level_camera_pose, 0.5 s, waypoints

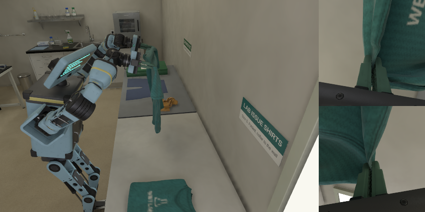R -48 352 1032, 95 29 9, 26 -93 28, 3. L -82 349 1423, 96 28 7, -29 95 15, 4. Base. Camera 1042, -2 50 87, 100 3 0
R488588508595529509526407528003 L480587606596528507471595515004 B500500500

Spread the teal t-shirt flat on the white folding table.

R492569508599514508512404527004 L483569607599513509486598516003
